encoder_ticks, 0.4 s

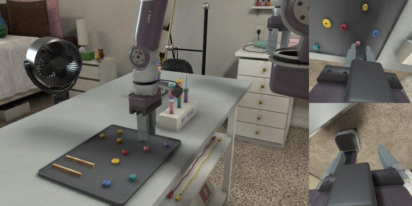R joints 18 -2 36 119 0 27 -18, 313 -270 997, 0 0 -100, 0 -100 0, 94. L joints 23 41 30 96 1 14 -6, 392 328 835, -1 -1 -100, 31 -95 0, 27. Torso joints 754. Base. Camera -163 826 1206, 68 -65 -35, -69 -72 -1
2252,2026,2459,3404,2050,2352,1842,94,2309,2514,2392,3135,2058,2206,1982,27,754,0,0,2048

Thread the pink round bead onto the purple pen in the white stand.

2251,2026,2459,3404,2049,2352,1844,94,2326,2535,2398,3122,2041,2188,1981,27,754,0,0,2048
